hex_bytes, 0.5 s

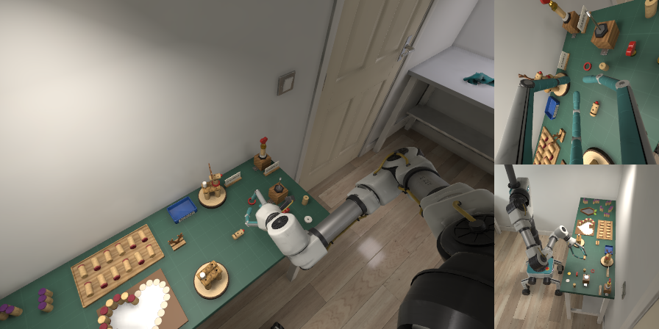R 30 796 496, -24 67 70, 22 74 -64, 31, tips 0 -22 199, 19 11 199, -19 11 199. Base. Camera 940, 0 76 65, 100 0 0

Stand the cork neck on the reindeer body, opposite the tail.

A08909B0D7EC983968D1E800800800800800800800800800800800800
